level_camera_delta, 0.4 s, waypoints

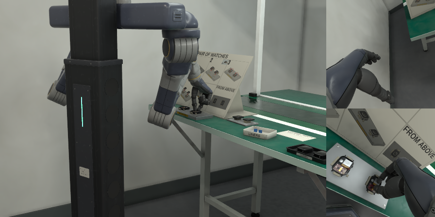R 154 374 1775, -17 98 -9, 85 19 50, 0, tips 15 35 125, 16 54 124, 6 44 74, -10 40 66, -21 39 59. L -279 271 1997, 0 100 0, -58 0 -81, 96, tips 15 12 123, 21 -106 124, 4 -106 125, -13 -107 122, -28 -104 102. Base. Camera 411, 0 21 98, 100 0 0

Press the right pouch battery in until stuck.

R498514500499501501504t500500500i499510502m500500499r500500500l500500500 L501501501 B500501501
